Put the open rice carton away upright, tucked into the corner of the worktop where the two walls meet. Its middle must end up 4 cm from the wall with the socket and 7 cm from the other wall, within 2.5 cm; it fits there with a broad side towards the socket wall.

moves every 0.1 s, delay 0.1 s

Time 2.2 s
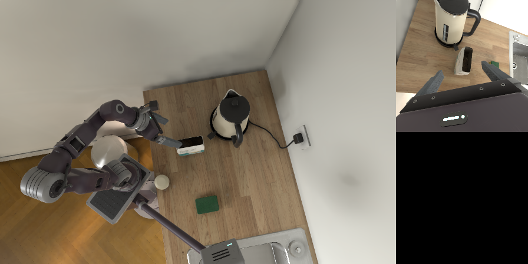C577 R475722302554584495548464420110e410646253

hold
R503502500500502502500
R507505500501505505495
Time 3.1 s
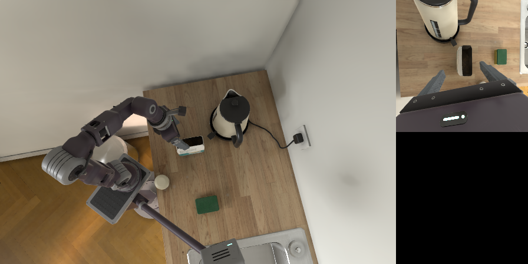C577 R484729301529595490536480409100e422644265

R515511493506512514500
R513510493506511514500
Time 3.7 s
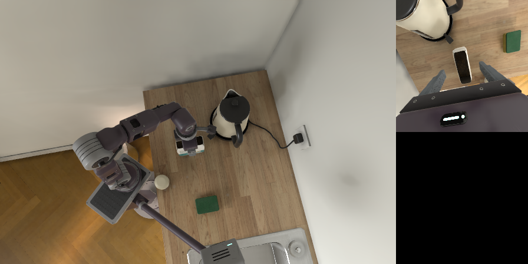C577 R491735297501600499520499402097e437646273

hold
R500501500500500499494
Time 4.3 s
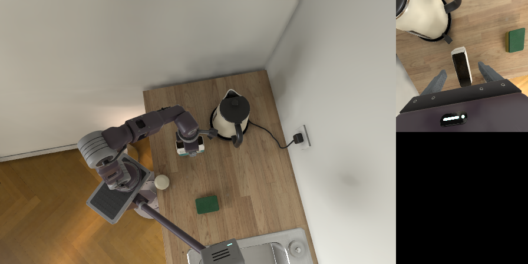C577 R491740297500600500519500402083e439646274

R500536499
R501533499
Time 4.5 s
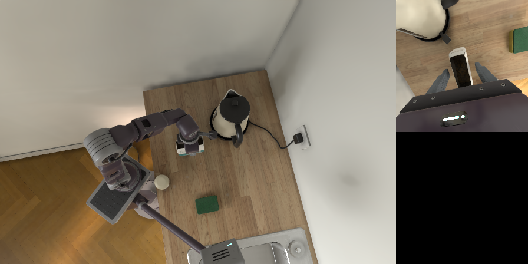C577 R491747297500600500518500402074e442647276

R501525499
R500516499
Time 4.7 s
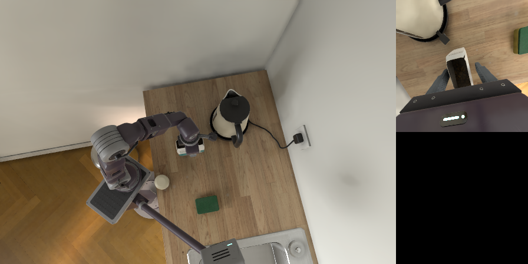C577 R492754296500600500518500402074e446648278

R500507499
R500502500500500500497
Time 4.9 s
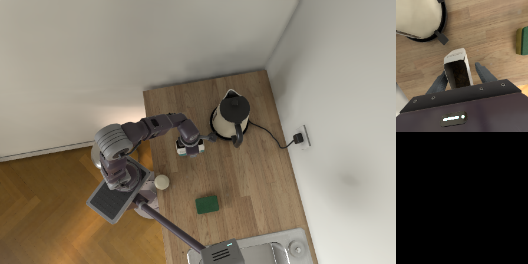C577 R492757296500600500518500402074e447649279

R500500500
hold
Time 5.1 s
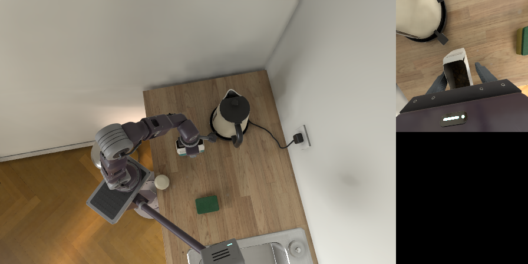C577 R492757296500600500518500402074e448649280

R500500500500500500460
R500500500500500500460
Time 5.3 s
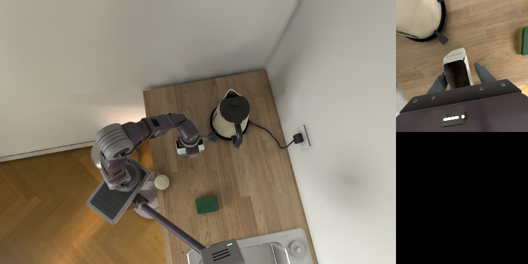C577 R492757296500600500518500402061e448649280

R500500500500500500460
R500499500500500500490
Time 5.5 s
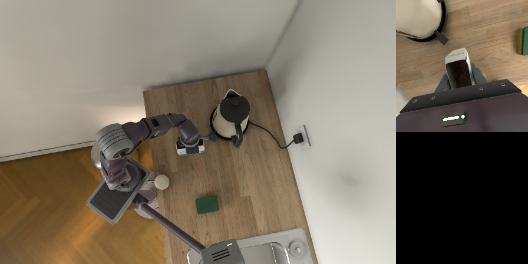C577 R492757296500600500518500402047e448649280

R500493500500500500490
R500486500500500500490
R500480500
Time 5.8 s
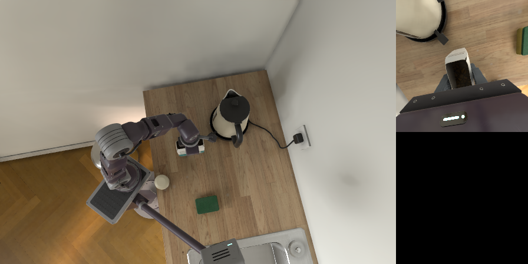C577 R492756296500600500518500402047e447649279

R500479500
R500486500
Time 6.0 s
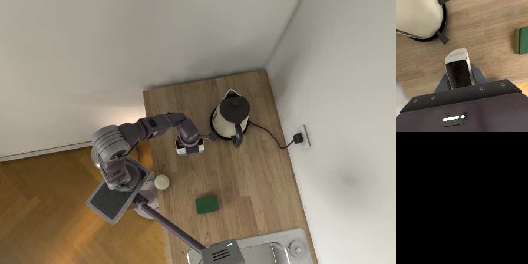C577 R492752296500600500518500402047e445648278

hold
hold
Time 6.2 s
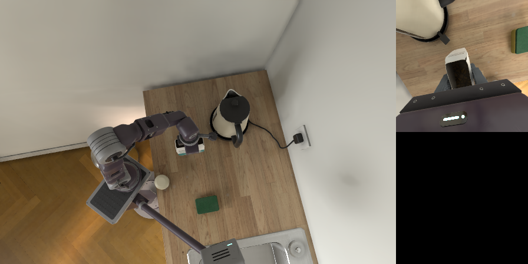C577 R492749296500600500518500402047e444647277

hold
hold
R488495498500504500500
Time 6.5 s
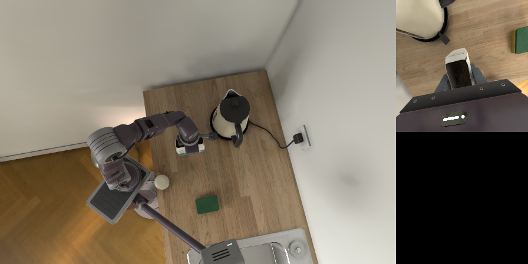C577 R492749296500600500518500402047e444647277

R475491497500509500500
R463486497500514500500
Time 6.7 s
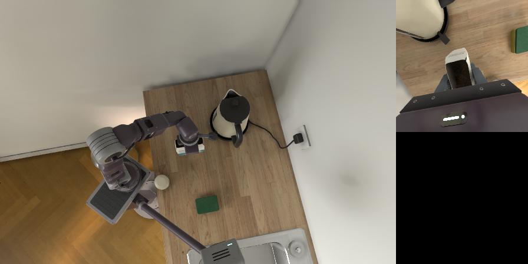C577 R490749296500600500516500401047e442647276

R456484499500517501500
R456485503500519501500
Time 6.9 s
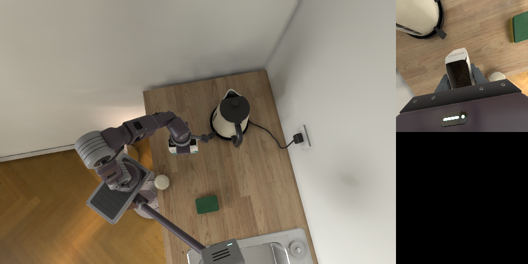C577 R483746295501600500507500400047e436645273

R461488507500520501500
R469491513500520501500
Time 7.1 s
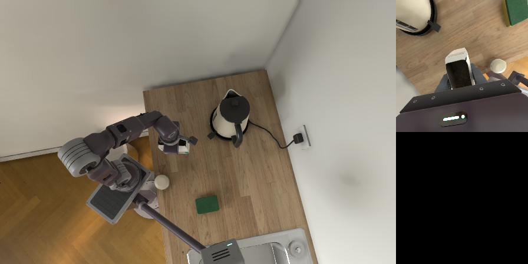C577 R474744296501600500493500400047e428644268

R475493519500521501500
R484496527500521501500
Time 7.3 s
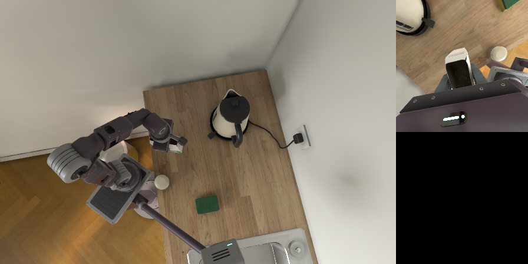C577 R467742298501600500479500402047e424644266

R493499533501520501500
R502503541501520501500
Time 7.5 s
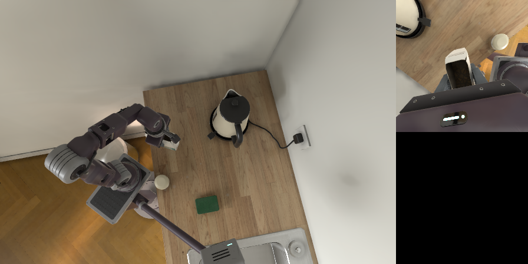C577 R464741303501600499465499406047e424644266

R510505547501520500500
R518508551501520500500
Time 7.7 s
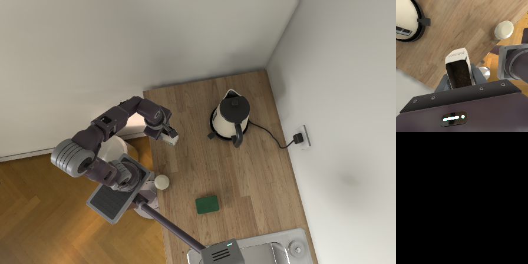C577 R464742310500600499452500412047e427644270

R523509552501520500500
R527509553501520500500
